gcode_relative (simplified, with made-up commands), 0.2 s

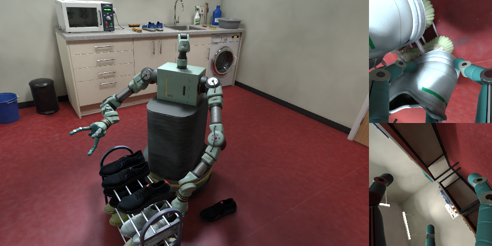R 609 -301 644, 100 0 -9, -3 92 -38, 142, tips 0 -79 147, 69 40 147, -69 40 146. L 596 198 253, 27 -18 -95, -81 50 -32, 74, tips 0 53 146, 33 -18 145, -38 -21 146. Base. Camera 1398 477 1336, -83 -27 -48, -33 94 6

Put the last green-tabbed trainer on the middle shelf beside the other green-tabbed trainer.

T2 G91 G1 X0.0 Y0.0 Z-0.3 A0.0 B0.0 C0.0 S58.6
